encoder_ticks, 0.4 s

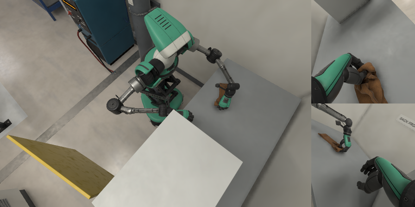R joints 138 103 -123 137 87 -39 -1, 449 -233 966, 30 22 -93, 75 55 37, 32, tips 15 23 124, 21 70 125, 4 70 125, -13 71 122, -27 72 109. L joints 75 27 -60 78 76 -79 -32, 581 72 827, -5 20 -98, -28 94 21, 0, tips 17 -47 121, 20 -62 126, 3 -59 125, -13 -54 122, -28 -55 109. Torso joints 189. Base. Camera 539 -602 1993, -30 28 -91, 76 65 -5
3617,3225,653,3608,3043,1600,2040,32,15,23,124,21,70,125,4,70,125,-13,71,122,-27,72,109,2896,2357,1368,2930,2909,1152,1683,0,17,-47,121,20,-62,126,3,-59,125,-13,-54,122,-28,-55,109,189,0,0,2048

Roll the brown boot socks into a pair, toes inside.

3617,3225,653,3609,3042,1600,2041,32,15,23,124,21,70,125,4,70,125,-13,71,122,-28,73,109,2788,2457,1478,3036,2994,1282,1646,0,22,-78,101,20,-34,114,4,-47,119,-13,-54,122,-28,-55,109,189,0,0,2048
